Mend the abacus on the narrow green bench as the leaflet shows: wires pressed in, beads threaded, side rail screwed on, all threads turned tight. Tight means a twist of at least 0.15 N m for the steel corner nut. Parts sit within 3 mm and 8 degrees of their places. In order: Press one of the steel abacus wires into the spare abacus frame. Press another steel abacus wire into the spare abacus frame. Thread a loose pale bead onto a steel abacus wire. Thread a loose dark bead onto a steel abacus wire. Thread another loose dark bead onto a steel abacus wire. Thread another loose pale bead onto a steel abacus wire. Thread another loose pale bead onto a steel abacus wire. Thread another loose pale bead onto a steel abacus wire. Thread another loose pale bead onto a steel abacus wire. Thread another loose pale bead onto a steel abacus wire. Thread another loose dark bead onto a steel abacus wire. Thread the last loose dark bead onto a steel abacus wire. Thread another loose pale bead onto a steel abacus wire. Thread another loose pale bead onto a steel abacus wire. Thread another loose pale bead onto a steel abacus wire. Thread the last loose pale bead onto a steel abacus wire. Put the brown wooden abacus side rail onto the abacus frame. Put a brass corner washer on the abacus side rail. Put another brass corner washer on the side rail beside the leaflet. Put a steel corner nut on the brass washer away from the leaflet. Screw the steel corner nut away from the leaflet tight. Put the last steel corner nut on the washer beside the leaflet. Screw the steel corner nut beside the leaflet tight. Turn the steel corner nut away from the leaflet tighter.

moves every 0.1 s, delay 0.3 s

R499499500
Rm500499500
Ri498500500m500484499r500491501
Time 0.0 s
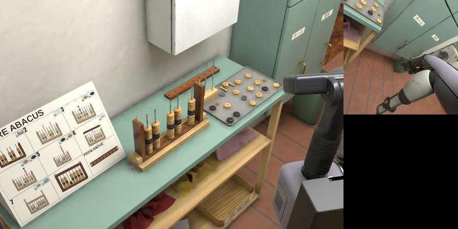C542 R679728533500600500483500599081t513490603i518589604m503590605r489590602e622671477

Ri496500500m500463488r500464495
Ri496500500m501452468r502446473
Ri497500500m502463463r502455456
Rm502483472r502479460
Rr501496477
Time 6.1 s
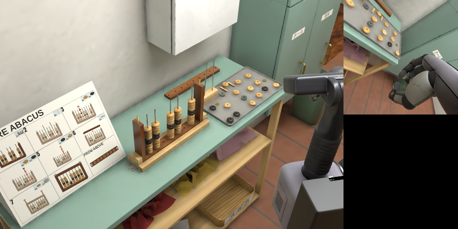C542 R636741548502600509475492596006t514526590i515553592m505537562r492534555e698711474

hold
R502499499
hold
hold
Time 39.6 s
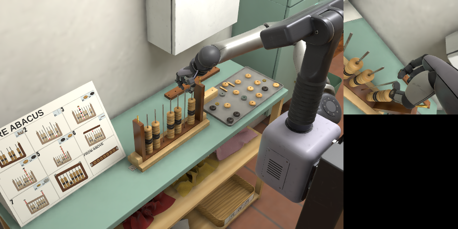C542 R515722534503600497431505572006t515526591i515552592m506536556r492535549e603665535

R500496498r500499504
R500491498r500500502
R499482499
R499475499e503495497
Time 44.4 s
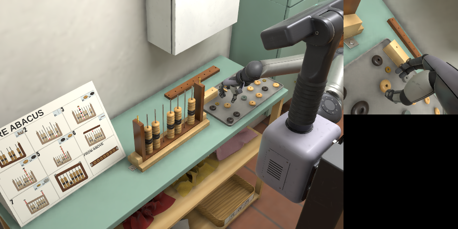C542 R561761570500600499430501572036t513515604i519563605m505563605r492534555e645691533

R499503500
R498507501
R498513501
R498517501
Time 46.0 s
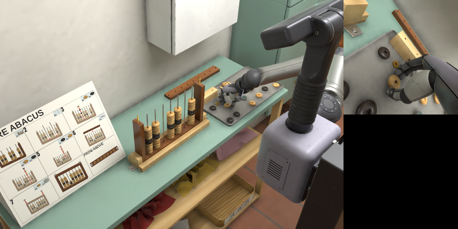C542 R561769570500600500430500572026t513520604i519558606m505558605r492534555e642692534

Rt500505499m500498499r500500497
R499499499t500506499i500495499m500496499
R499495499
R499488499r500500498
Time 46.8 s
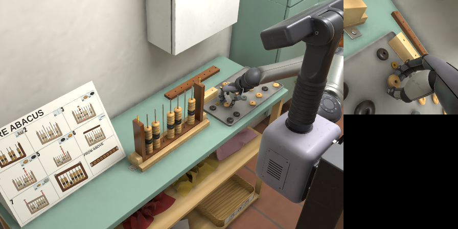C542 R560766570500600500430500572021t513521605i520556606m505554605r492534551e643691534

R485453477t500502500i499498499r500500501e504495498
R482450472m500500499
R481448469t501504499m500499499
R480447468t501505499m500499500
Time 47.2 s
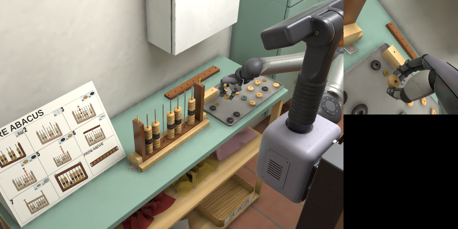C542 R557751566500600500430500572022t513521604i520556606m505555605r492535550e645690532

R480447467t501506499i500497499
R479448467i500496499m500498500r500500499
R476450466t500506499
R472453465
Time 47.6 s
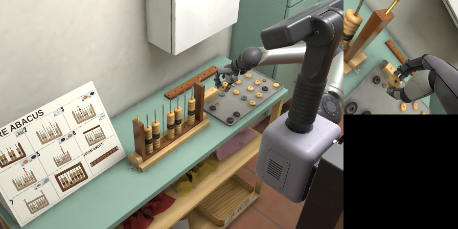C542 R551732555500600500430500572021t513521604i520556605m505555605r492535551e642684533

R465461464t500505499e463467504
R459471463t501505499e456468503
R453484463e447470501
R449493464e442473498
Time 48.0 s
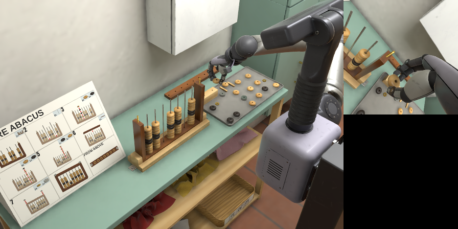C542 R541715543500600500430500572021t513522604i520556605m505555605r492535551e633673535

R446501465e439478495
R445505466e437483491
R445507466e438488488
R446506467e440493485
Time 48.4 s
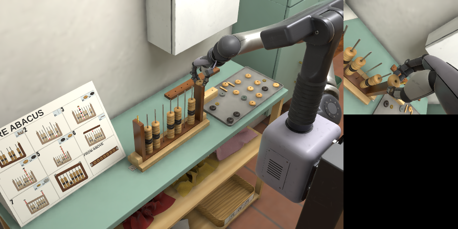C542 R523712530501600500430500572021t513522604i520556605m505555605r492535550e613663534

R452506470e447497484
R459505475e456500484
R471504481t501504499e469501488
R481502487
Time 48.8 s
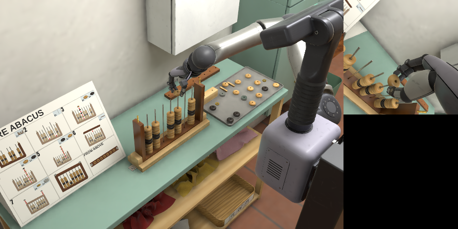C542 R504714519501600500430501572021t513522604i520556605m505555605r492535550e591659530

hold
hold
hold
hold
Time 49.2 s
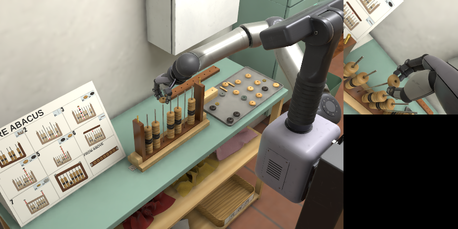C542 R496715514501600500430501572021t513521604i520556605m505554605r492535550e582659526

hold
R501503500
R501506501
R501508501
R501508500
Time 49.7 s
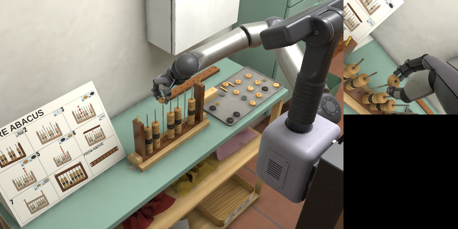C542 R496716514500600500430500572021t513521604i520556605m505554605r492535550e582659526

R501508499
R501508498
R500509499
R500510499
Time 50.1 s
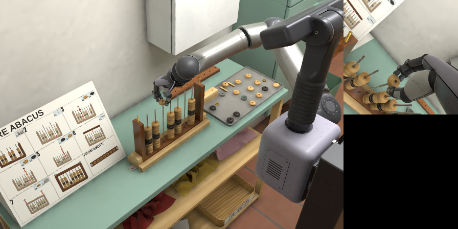C542 R496719515500600500430500572021t513521604i520556605m505554605r492535550e582660527

R500510499
R500510499i499498500m500499500
R500508499t500501500i500499500
Rt500499500i500501500m500501500
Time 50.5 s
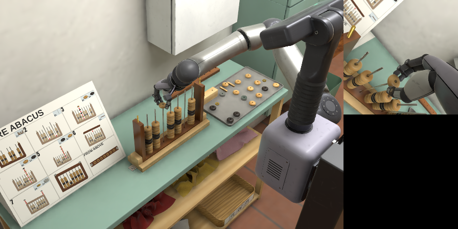C542 R496722515500600500430500572021t513521604i520556605m505554605r492535550e581661527

R500497499t500497500i500502500m500502500
R500489499t500496500i500504500m500504500
R502479499t500496500i500505500m500505500e505496500
R504473500500501500500t500496500i500506500m500507500r500499502
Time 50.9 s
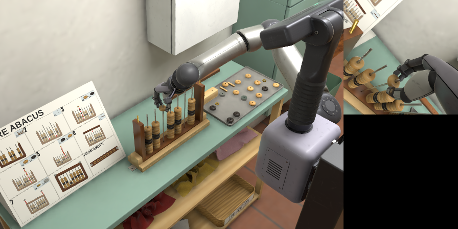C542 R496724515500600500430500572025t513519604i520557606m505556605r492535550e581662527

R512476503500503500500r500499504
R520482507500506500500
R533490512500510500500t499499500r500500503
R544495516500513500500e535495509
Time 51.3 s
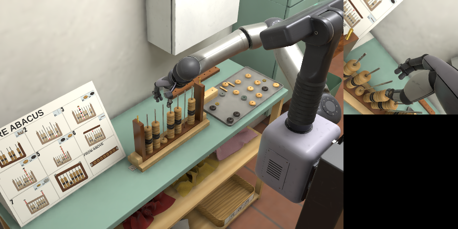C542 R498716515500600500431500572034t513515604i520563606m505562605r492534552e583660527

R553498519500516500500e542498511
R558499520500517499500e547501511
R561500521500518499500e549503509
R561501522501518499500e551506507
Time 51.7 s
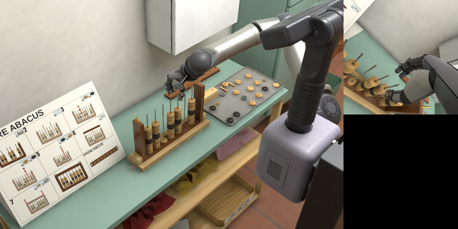C542 R512714520499600500442500582036t512515604i520564606m505563605r492534555e595657530

R560506524501519499500e550511506
R557513525500519499500e548517506
R552524526500519499500e542522506
R546533527500519499500e535526506
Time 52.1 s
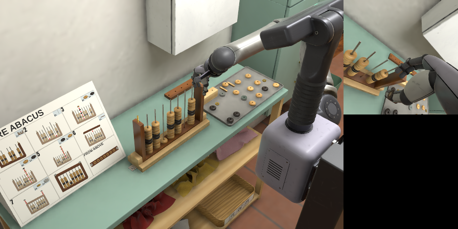C542 R533715528499600500462500592036t512515604i520564606m505563605r492534555e613660533

R538542527500519499500
R532547527500518499500
R527551527500518499500
R525553527501518500500
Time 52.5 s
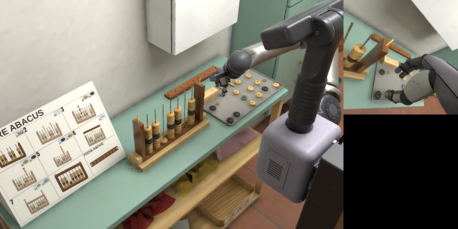C542 R551725538500600500484500599036t512515604i520564606m505563605r492534555e627668535

R525553527501519500500
R524552526501518500500
R522546523500516500500e500520504
R518539519500514500500e499518504
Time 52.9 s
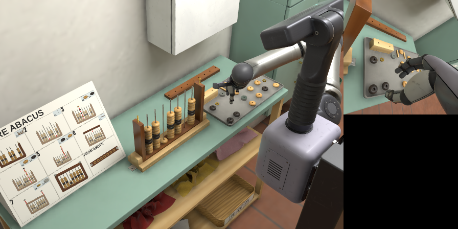C542 R561744548500600500507500600036t512515604i520564606m505563605r492534555e630676537

R513528514500510500500
R508518509501507500500
R504509504
hold
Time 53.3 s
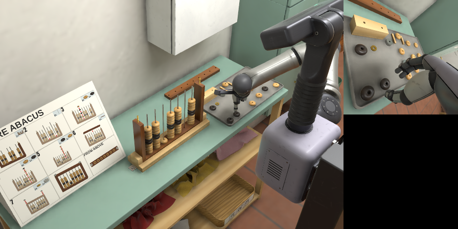C542 R568760556500600499526501597036t512515604i520564606m505563605r492534555e630683538

hold
hold
R500502499
R500507499
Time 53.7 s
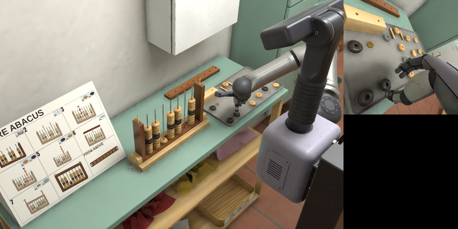C542 R569762557500600500528500596036t512515604i520564606m505563605r492534555e630683538

R500513499
R500518499
R500516499
R500512499
R499506499
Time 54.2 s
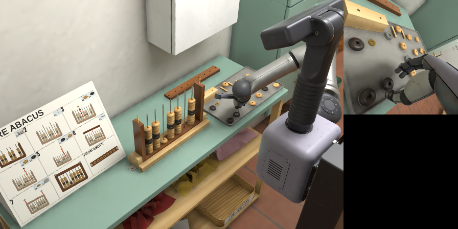C542 R569766557500600500528500596036t512515604i520564606m505563605r492534555e628684539

hold
hold
Rt500505500i500495500m500495500
Ri500494500
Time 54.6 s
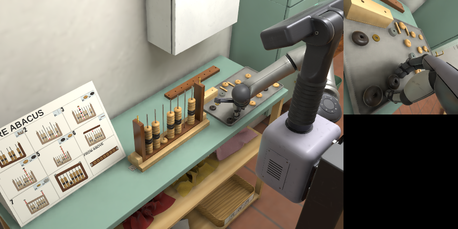C542 R569769557500600500528500596036t512515604i520564606m505563605r492534555e626685540

Rt500505500i500494500m500495500
Rt500504500i499495500m500496500
Rt500502500i499498500m500499500
Rt500504499i499496499m500497499r500500499
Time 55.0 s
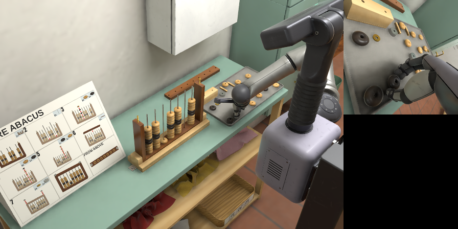C542 R569769557500600500528500596027t512519604i520559606m505559605r492534555e626685540

R500499499t501505499i500496499m500497499r500500498
R500494499t501505499i500496499
R500488499r500500498
R498477498t500505499r500500498
R496468495500499500500r500500498
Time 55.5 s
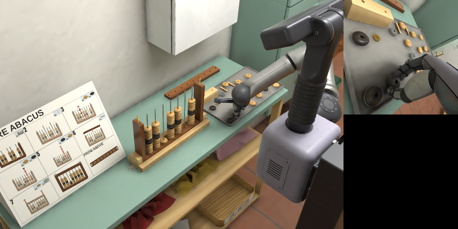C542 R569769557500600500528500596022t513521604i520556605m505556605r492534554e626685540

R489461489500495500500i499496499r500500498
R482459483500490500500
R474456476500485499500e495484498
R468454471500482499500t501505499r500501499
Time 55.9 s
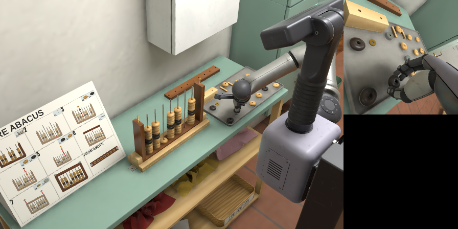C542 R568760556500600500527500596022t512522604i520556605m505555605r492534552e629682538

R465453468500481500500
R464452467500481500500
R465452467500481500500
R465452468499481500500
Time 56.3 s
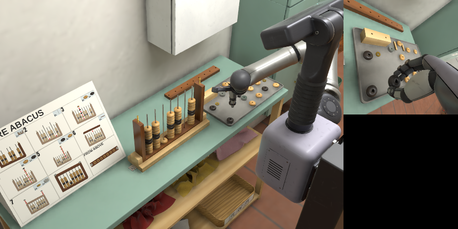C542 R557743546500600500506500600021t512522604i520556605m505555605r492535550e626675537

R464453468499480500500e481476492
R462454468500480500500e478477491
R457459468500480500500e472478491
R452466469500481500500e465480490
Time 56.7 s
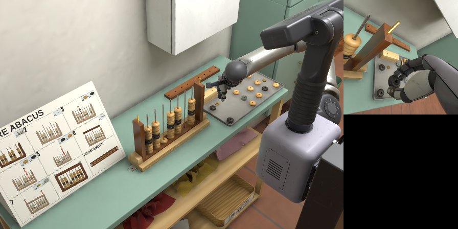C542 R546728536500600500485500599021t512522604i520556605m505555605r492535550e619665535

R446477470499481500500e458485490
R441487473500481500500e454490490
R438498477500481500500e451497491
R438505480500481501500e452503491
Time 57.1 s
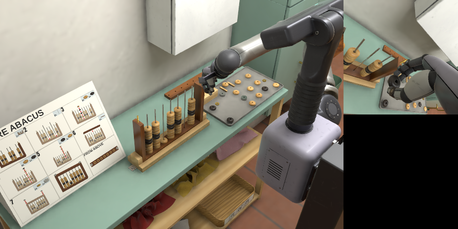C542 R530714526500600500462500592021t512522604i520556605m505555605r492535550e607658532

R443508483500482501500e457508492
R451508486500485501500
R465506490500489501500
R477504493500493501500
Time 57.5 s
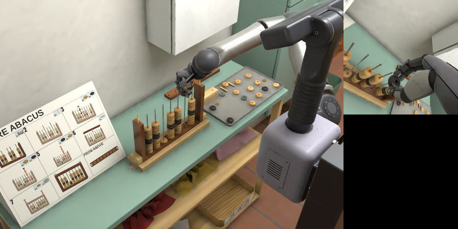C542 R509713518501600500441501581021t512522604i520556605m505555605r492535550e590657528

R488502496
hold
hold
hold
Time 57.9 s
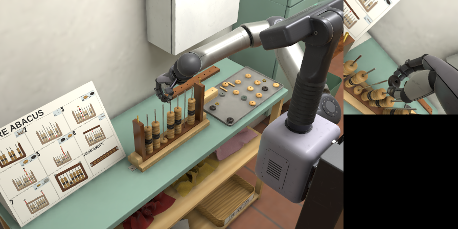C542 R496715514501600500431501572021t512522604i520556605m505555605r492535550e582659526

R501503500
R501506500
R501508500
R501508499
